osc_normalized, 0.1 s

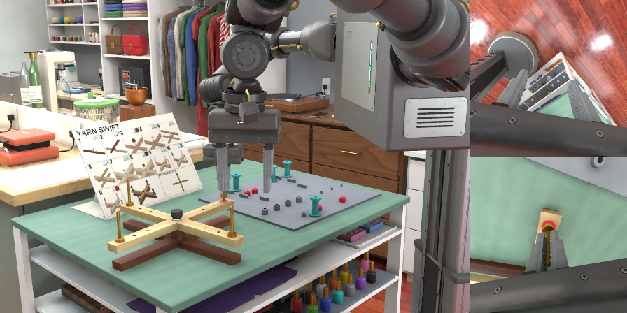R 379 -449 118, 0 0 -100, -94 35 0, 7. L 401 259 335, 0 0 -100, 96 -27 0, 60. Base. Camera 509 1138 600, -10 -97 -24, -99 11 -1

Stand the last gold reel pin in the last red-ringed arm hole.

[-0.003, 0.004, -0.022, 0.000, 0.000, 0.000, 1.00, 0.000, 0.000, 0.000, 0.000, 0.000, 0.000, -0.09, 0.000, 0.000, 0.000]
